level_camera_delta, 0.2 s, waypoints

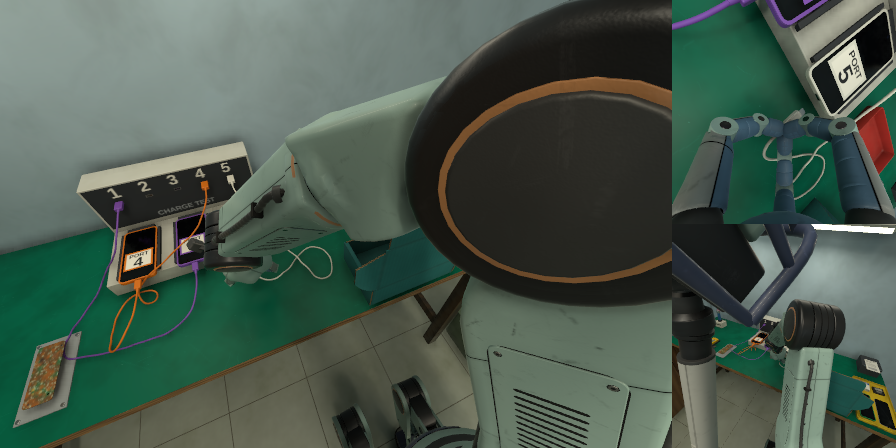R -187 512 336, -20 88 43, 65 -21 73, 0, tips 0 -8 133, 6 3 131, -7 5 133. Base. Camera 558, 0 74 67, 100 0 0

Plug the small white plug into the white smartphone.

R499501503500500500501t500510493i490494492m513491489 B500500500
